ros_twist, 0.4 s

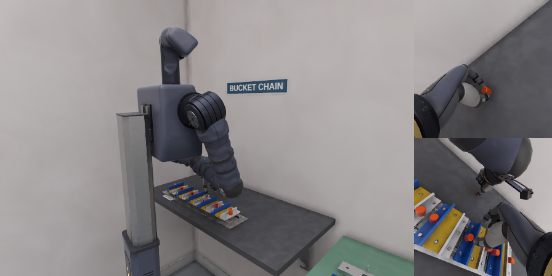R 323 169 90, 2 0 -100, 98 19 2, 27, tips 14 15 126, 15 70 126, 6 43 74, -10 40 66, -22 39 59. L 504 247 28, 3 0 -100, -98 -19 -3, 5, tips 15 -33 124, 16 -61 125, 7 -45 62, -10 -43 56, -22 -42 51. Base. Camera -323 -890 617, 50 85 -18, 86 -51 -2

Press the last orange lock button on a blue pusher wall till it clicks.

right_twist: {linear: {x: 0.019, y: -0.187, z: 0.094}, angular: {x: 0.00, y: 0.02, z: 0.20}}
right_gripper: {position: 0.017}
right_thumb: {thumb_x: 0.001, thumb_y: 0.014, thumb_z: -0.002}
right_index: {index_x: 0.000, index_y: 0.000, index_z: 0.000}
right_middle: {middle_x: 0.000, middle_y: 0.000, middle_z: 0.000}
right_ring: {ring_x: 0.000, ring_y: 0.000, ring_z: 0.000}
right_little: {little_x: 0.000, little_y: 0.000, little_z: 0.000}
left_twist: {linear: {x: -0.095, y: -0.019, z: 0.122}, angular: {x: 0.00, y: 0.00, z: 0.00}}
left_gripper: {position: 0.000}
left_thumb: {thumb_x: 0.000, thumb_y: 0.000, thumb_z: 0.000}
left_index: {index_x: 0.000, index_y: 0.000, index_z: 0.000}
left_middle: {middle_x: 0.000, middle_y: 0.000, middle_z: 0.000}
left_ring: {ring_x: 0.000, ring_y: 0.000, ring_z: 0.000}
left_little: {little_x: 0.000, little_y: 0.000, little_z: 0.000}
cmd_vel: {linear: {x: 0.000, y: 0.000}, angular: {z: 0.000}}
